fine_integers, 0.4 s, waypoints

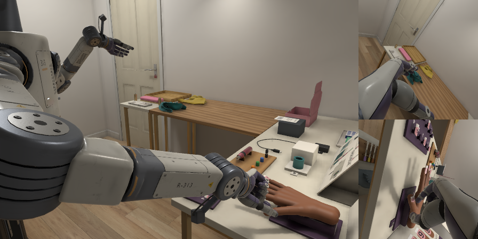R 661 -380 82, 75 -28 -60, 24 96 -14, 13, tips 15 27 124, 15 67 126, 7 43 74, -10 41 66, -21 39 59. L 419 543 464, 94 10 -34, 12 -99 6, 96, tips 15 12 123, 21 -106 124, 4 -106 125, -13 -107 122, -28 -104 102. Base. Camera 318 -798 467, 25 92 -29, 96 -27 -2
66101,-38015,8166,2010,22268,-2947,1330,1467,2690,12435,1508,6715,12594,668,4326,7390,-957,4060,6562,-2105,3912,5931,41865,54296,46400,-25447,-2133,-17916,9600,1502,1196,12309,2112,-10565,12424,398,-10618,12530,-1257,-10691,12154,-2816,-10436,10223,0,0,0

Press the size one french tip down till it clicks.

66130,-38066,7068,2014,22265,-2943,1332,1476,2640,12440,1498,6687,12592,642,4385,7312,-994,4009,6489,-2168,3909,5941,41853,54301,46374,-25448,-2135,-17916,9600,1501,1195,12309,2112,-10563,12425,398,-10616,12531,-1257,-10692,12153,-2816,-10435,10223,2,1,2
